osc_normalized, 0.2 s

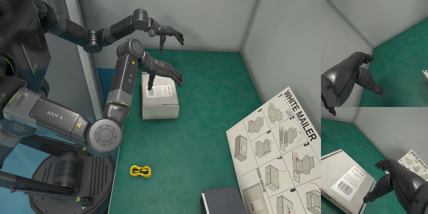R 524 -10 959, 13 2 -99, 98 13 14, 96, tips 15 -13 123, 21 106 124, 4 108 125, -13 106 122, -28 105 102. L 611 299 944, 30 6 -95, -94 -17 -31, 96, tips 15 12 123, 21 -106 124, 4 -106 125, -13 -107 122, -28 -103 103. Base. Camera 396 -690 1533, 12 69 -71, 99 -13 4

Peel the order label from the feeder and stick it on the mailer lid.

[0.027, -0.281, 0.099, 0.010, -0.094, 0.073, -1.00, -0.004, 0.010, 0.002, 0.000, 0.000, 0.000, 0.000, 0.000, 0.000, 0.000, 0.000, 0.000, 0.000, 0.000, 0.000, 0.000, -0.002, 0.001, 0.000, 0.000, 0.000, -1.00, 0.000, 0.000, 0.000, 0.000, 0.000, 0.000, 0.000, 0.000, 0.000, 0.000, 0.000, 0.000, 0.000, 0.000, 0.000, 0.000, 0.000, 0.000]
